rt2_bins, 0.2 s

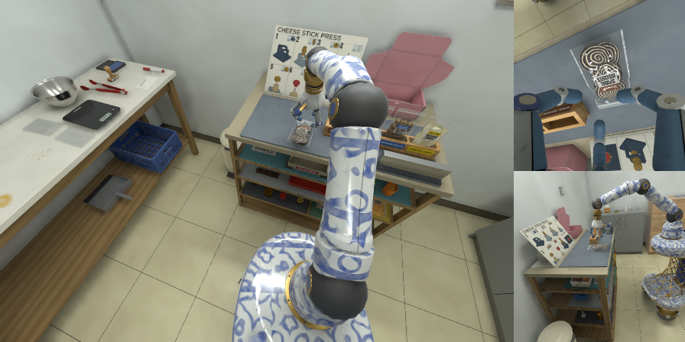R 659 -35 892, 10 -12 -99, 93 37 5, 54, tips 0 -35 136, 30 17 136, -30 18 136. Base. Camera 12 154 1437, 58 2 -82, 4 -100 0

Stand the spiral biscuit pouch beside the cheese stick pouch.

0 129 131 129 140 118 71 158 128 128 128 128 128 128 128 128 128 128 128 128
